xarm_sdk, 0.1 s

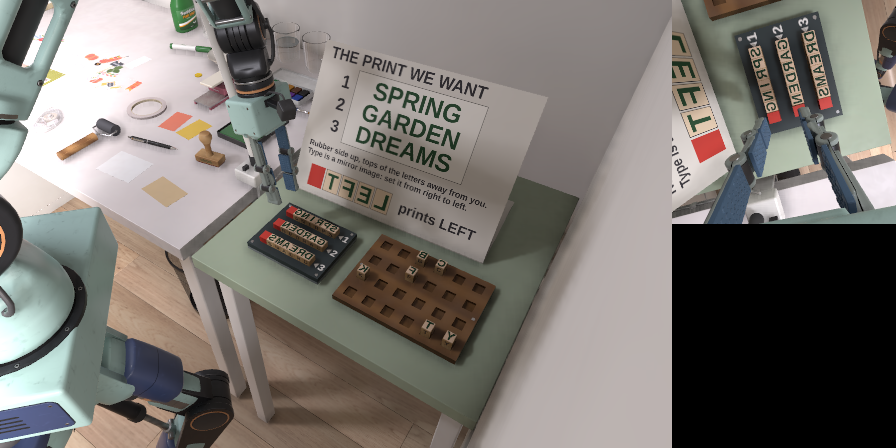R 352 314 96, 11 -20 -97, -72 -69 6, 38. Base. Camera 316 -364 673, 14 69 -71, 98 -21 -1
arm.set_servo_cartesian([352.4, 314.0, 95.6, 176.7, -12.8, -45.5])
arm.set_gripper_position(236)
base.move(0.0, 0.0, 0.0)

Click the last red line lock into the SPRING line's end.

arm.set_servo_cartesian([333.6, 279.9, 122.6, 177.5, -9.3, -45.6])
arm.set_gripper_position(297)
base.move(-0.2, 0.1, 0.0)
